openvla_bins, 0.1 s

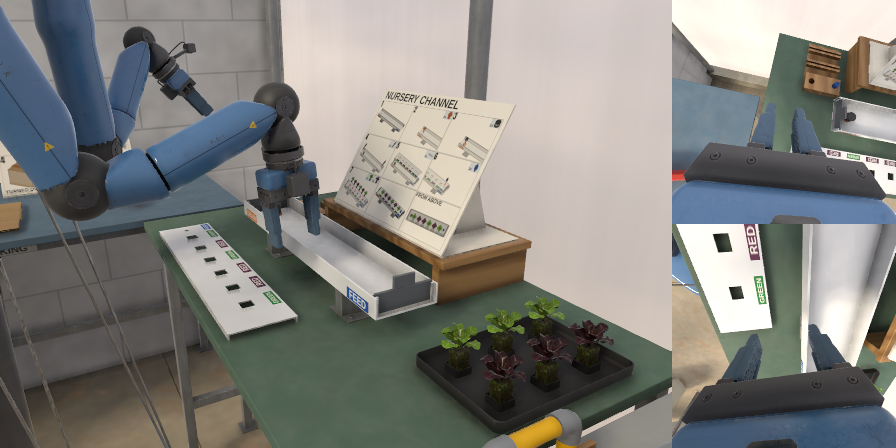R -72 16 943, 11 93 34, 82 -28 50, 66. L -348 -303 1420, 57 61 55, 50 27 -82, 26. Base. Camera 1321, -2 -95 -33

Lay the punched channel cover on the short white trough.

123 127 135 123 106 118 179 128 128 128 128 128 128 70 128 128 128
